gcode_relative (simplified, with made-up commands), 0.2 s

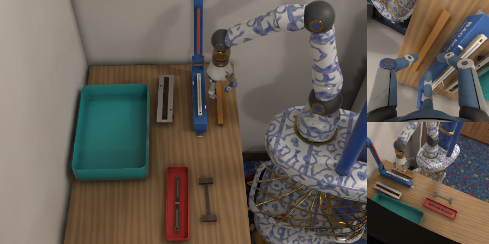R 439 0 90, 1 1 -100, 94 33 1, 45, tips 0 -31 147, 26 15 147, -26 15 147. Camera 159 1132 1448, 21 -56 -80, -94 -33 -2

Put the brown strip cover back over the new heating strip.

G91 G1 X-3.3 Y-0.9 Z-15.2 A-0.4 B0.2 C-0.4 S45.5
